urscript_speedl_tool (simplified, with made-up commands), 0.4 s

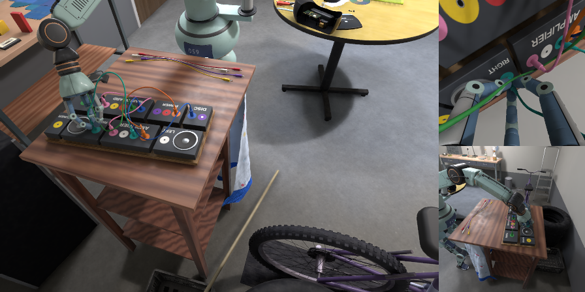R -406 543 546, 20 86 -48, 32 -52 -79, 5, tips 0 -10 143, 9 5 145, -10 5 145. Base. Camera 1478, -4 77 63, 100 5 0

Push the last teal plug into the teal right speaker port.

speedl(in_tool([0.001, -0.002, 0.008, 0.00, 0.00, 0.00]), a=5)
rq_move(219)
set_thumb([0.000, 0.000, 0.000])
set_index([0.000, 0.000, 0.000])
set_middle([0.000, 0.000, 0.000])
set_base([0.000, 0.000, 0.000])
